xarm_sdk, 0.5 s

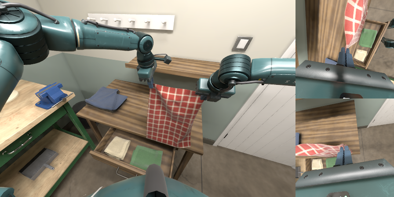R 492 -220 1137, 52 -9 -85, -17 -98 0, 2. L 572 10 1139, 20 -17 -97, -93 27 -24, 2. Base. Head 3 40. Camera 114 4 1438, 76 4 -64, 5 -100 0
right.set_servo_cartesian([492.3, -219.7, 1137.4, 179.9, -31.8, -10.0])
right.set_gripper_position(16)
left.set_servo_cartesian([571.8, 10.2, 1139.4, -166.2, -5.8, -107.5])
left.set_gripper_position(14)
base.move(0.0, 0.0, 0.0)
head.move(3.0, 40.1)

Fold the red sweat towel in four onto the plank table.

right.set_servo_cartesian([531.9, -219.0, 1127.4, 179.9, -34.1, -6.0])
right.set_gripper_position(0)
left.set_servo_cartesian([612.4, 11.6, 1131.0, -159.7, -5.8, -108.1])
left.set_gripper_position(2)
base.move(0.2, -0.1, 0.0)
